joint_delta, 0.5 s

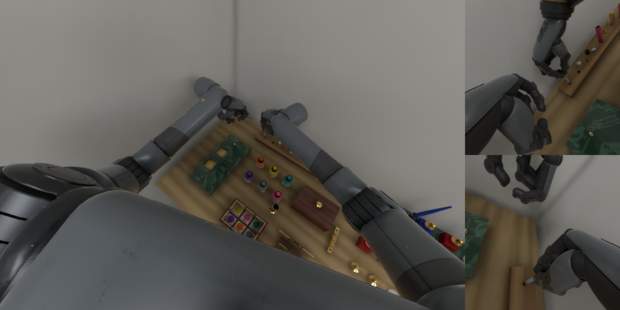R joints 43 11 -54 63 34 -44 11, 642 54 83, 3 0 -100, 75 66 3, 0, tips 17 38 123, 24 52 124, 6 56 123, -14 43 57. L joints 18 27 -20 94 41 -65 -15, 600 186 133, 0 0 -100, -78 63 0, 2, tips 17 -33 108, 25 -60 109, 6 -44 75, -13 -40 67. Torso joints 791. Base. Head 20 60. Camera 107 22 729, 47 17 -86, 34 -94 0

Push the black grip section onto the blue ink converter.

R503500501501509484499500t501511496i500496498m500495498r500500500 L502500500499501499500501t499500500i500500500m500500501r500500499 T499 B500500500 E499499
